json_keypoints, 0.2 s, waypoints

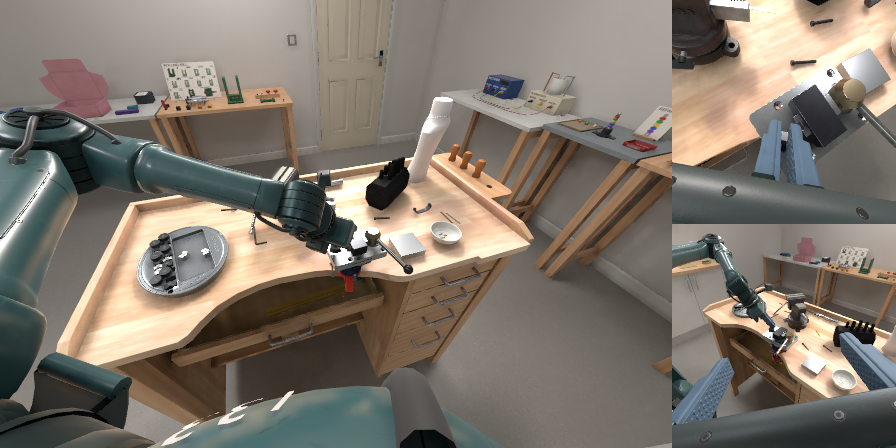R 399 -321 647, 28 92 -27, 95 -22 24, 110. L 483 117 392, 55 -10 -83, -16 -99 1, 8. Base. Head 14 41. Camera 111 21 776, 73 19 -66, 25 -97 0
{"right": {"points": [364.9, -431.8, 678.7, 337.2, -307.0, 631.0, 460.2, -335.4, 662.3]}, "left": {"points": [416.2, 129.1, 491.4, 480.6, 103.7, 392.3, 485.1, 131.1, 392.1]}, "base": [0.0, 0.0, 0.000], "head": [0.253, 0.722]}

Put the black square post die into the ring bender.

{"right": {"points": [364.9, -431.8, 678.7, 337.2, -307.0, 630.9, 460.1, -335.4, 662.3]}, "left": {"points": [416.0, 130.1, 489.3, 480.9, 108.4, 390.3, 484.2, 128.4, 390.1]}, "base": [0.0, -0.1, 0.000]}
